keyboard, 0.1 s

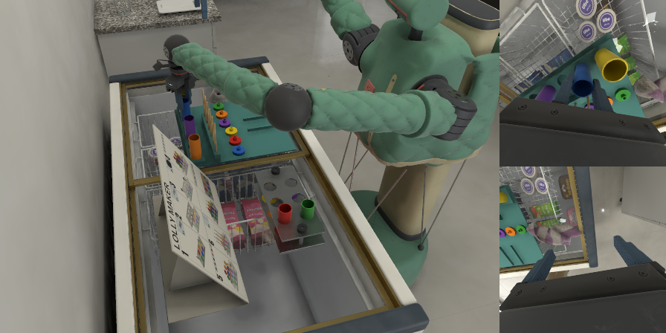R -189 633 1605, 0 100 0, -32 0 95, 110. L -229 823 1240, 0 100 0, 52 0 85, 34. Base. Camera 906, 0 67 74, 100 0 0

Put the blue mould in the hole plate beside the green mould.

L> r1 x34
